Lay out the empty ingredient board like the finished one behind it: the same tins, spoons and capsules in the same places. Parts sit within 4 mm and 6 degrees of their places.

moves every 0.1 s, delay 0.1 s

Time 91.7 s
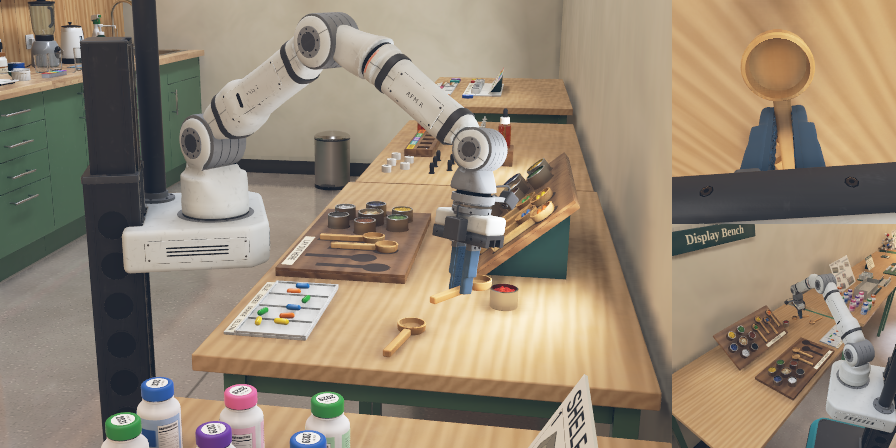C515 R549625596487599488565499424012e496526659

R474499538500519501500
R475500537500519500500
R474500537501518500500
R474500537501518500500
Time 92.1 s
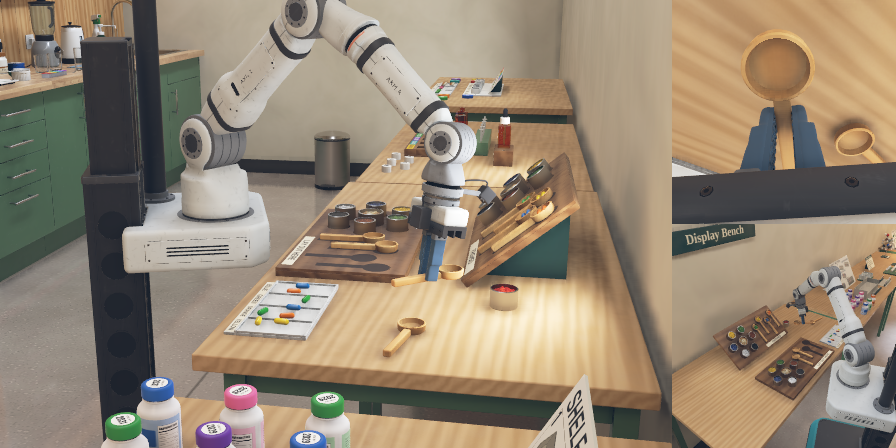C515 R537625613485599492541499409012e490514667

R475500537501518501500
R475500538501518501500
R474500539500518500500
R473500540500518500500
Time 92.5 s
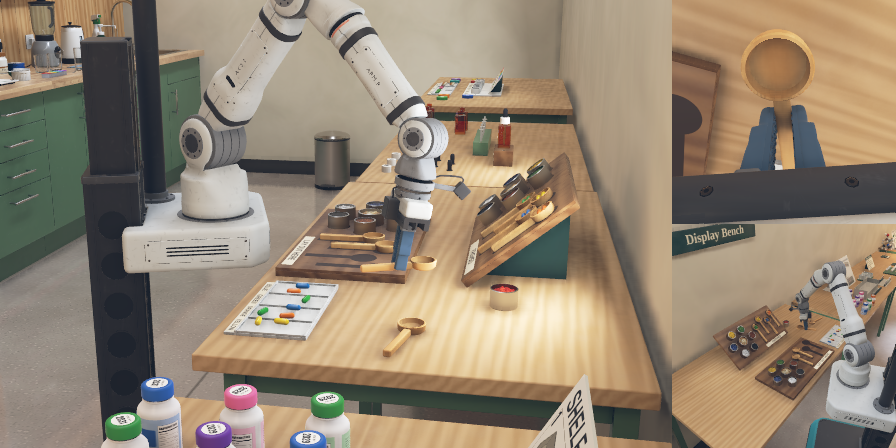C515 R526625629483598497515500401012e484505674

R472500542501518500500
R472502542501517500500
R473504541500515500500
R477507534500512500500
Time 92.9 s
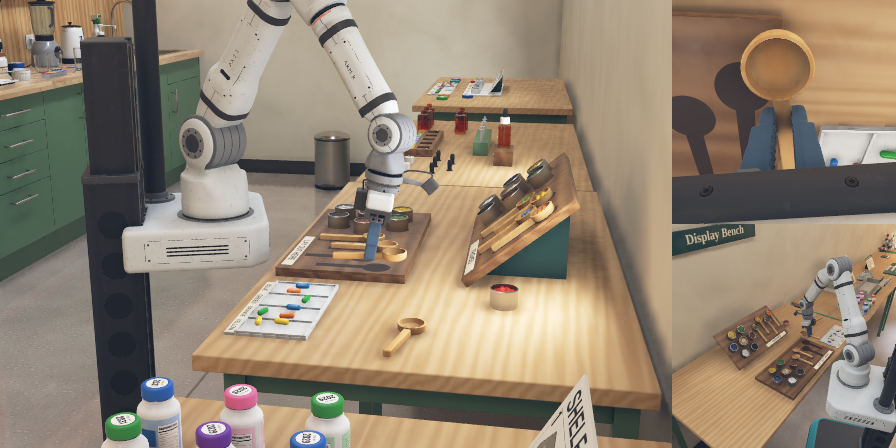C515 R514626647483599502489500401012e477497682

R484510523501508500500
R491509512
R497505505
hold
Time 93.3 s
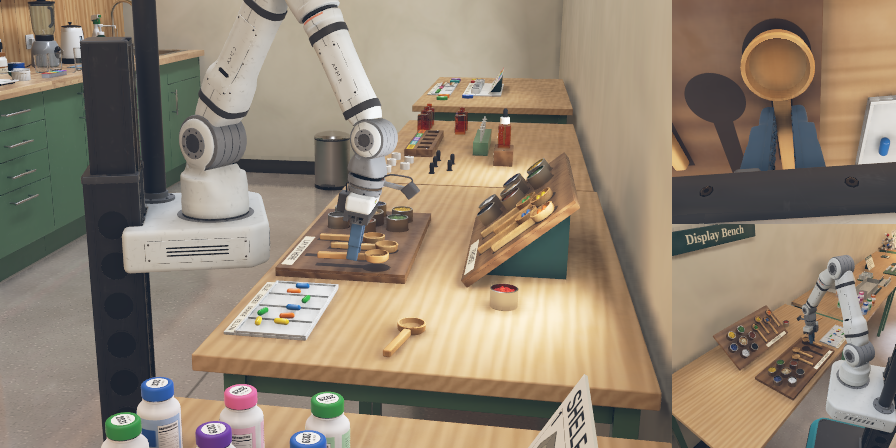C515 R507629656483599504479500402012e475494686

hold
hold
R499502500
R499505500499501501500
R499507500
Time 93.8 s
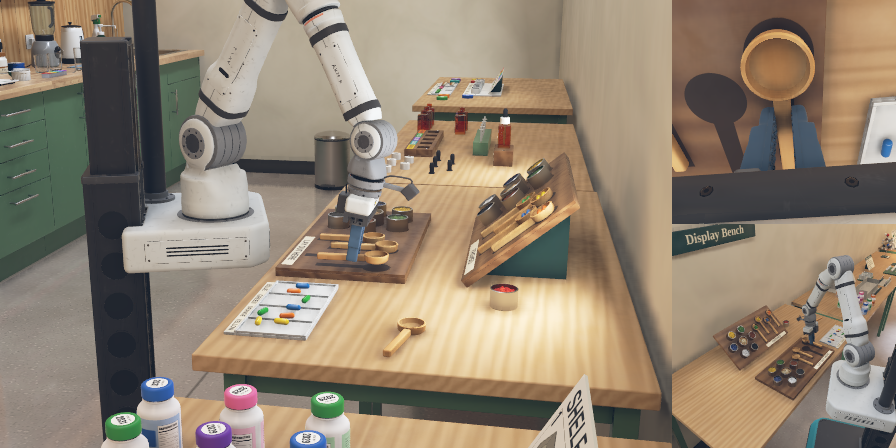C515 R507630656483599504479500402012e475494686

R500507500500500500500
hold
hold
R500500500
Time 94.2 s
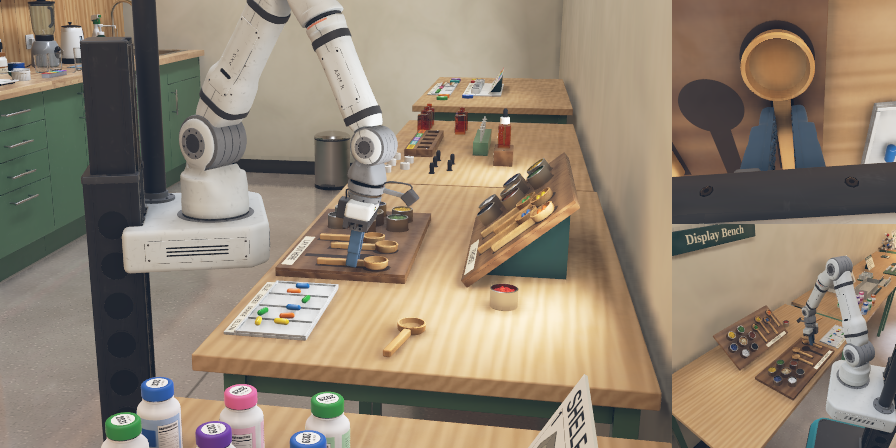C515 R507632656483598504479500402012e477496685

hold
R500500500500500500516
hold
hold
hold
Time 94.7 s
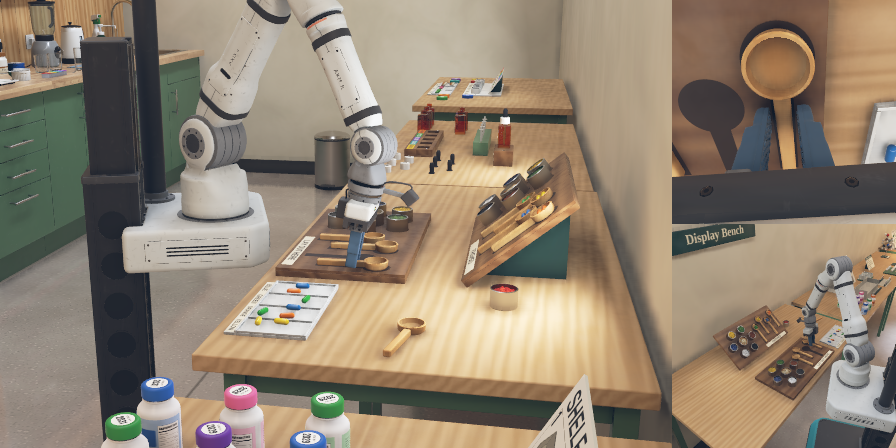C515 R507632656483598504479500402025e477496685

R500498499
R500487497500499500500
R502476491500496500500
R505475477500490499500
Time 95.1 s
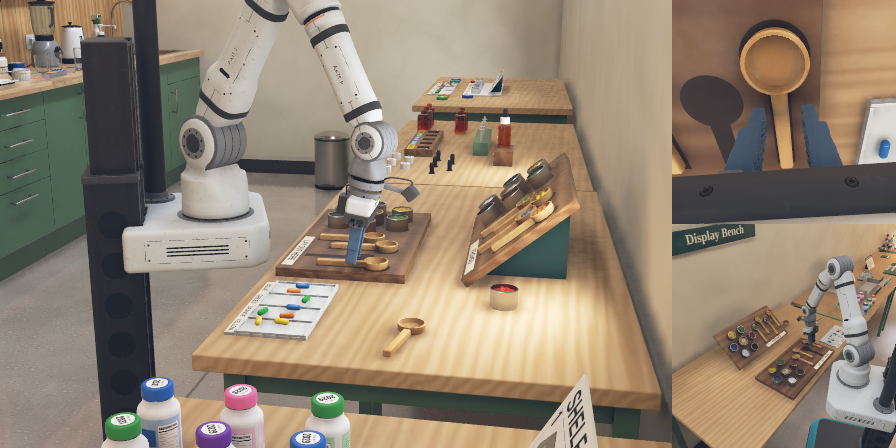C515 R507629655483598503480500402028e476495685

R508481461500484498500
R509488455500481498500
R509494457499481498500
R509498460499481497500
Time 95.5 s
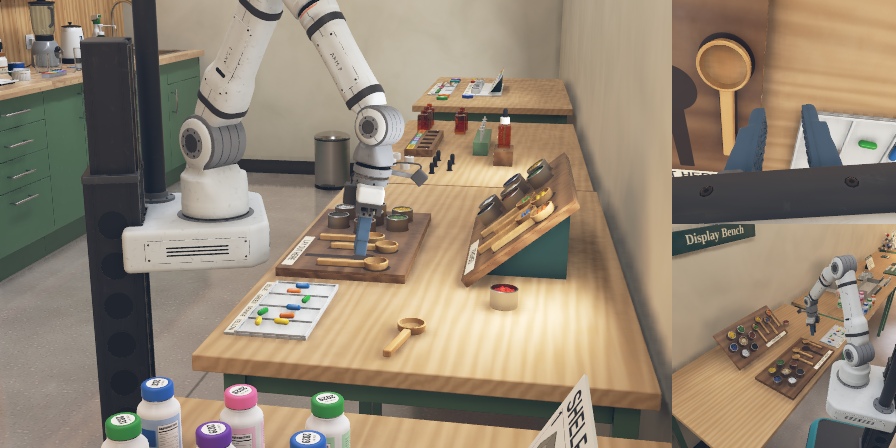C515 R511621639485599500504500400028e472494683

R509499461500481497500
R508500462500481498500
R508500464500481498500
R508500465501480498500
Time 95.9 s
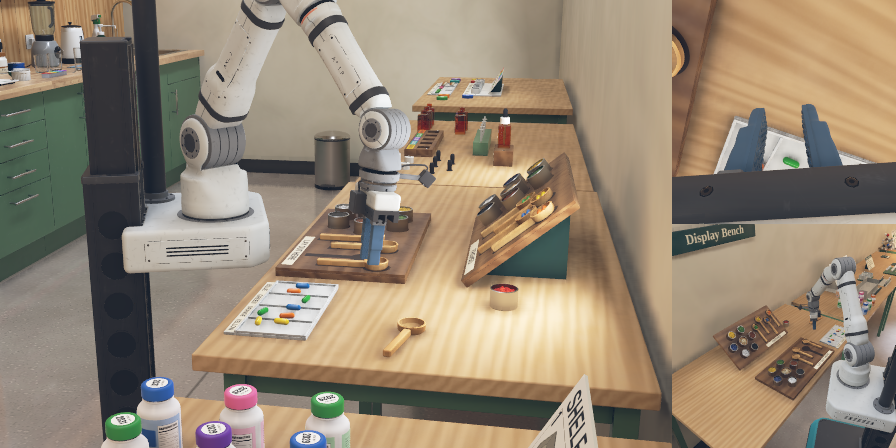C515 R515621621490599496536500407028e474499673

R508500465501480497500
R508500465501481497500
R508500464501481498500
R508500464501481498500
